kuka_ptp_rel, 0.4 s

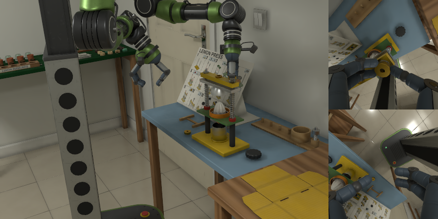R joints -69 -46 134 -40 -92 -86, 181 -162 280, 0 0 -100, -91 43 0, 42, tips 0 -30 130, 12 29 131, -12 29 131. L joints -47 33 58 28 -80 111, 468 -236 287, 7 15 -99, -40 -90 -16, 21, tips 0 20 129, 12 -17 130, -12 -19 130. Torso joints 837. Base. Camera -56 -1525 732, 19 91 -37, 97 -23 -7

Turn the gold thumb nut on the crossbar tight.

R: PTP_REL {A1 0.49, A2 0.05, A3 -0.03, A4 0.02, A5 0.29, A6 -0.40}
L: PTP_REL {A1 -0.71, A2 7.26, A3 -13.00, A4 -6.39, A5 -17.90, A6 -44.32}
L: GRIP(6.0)
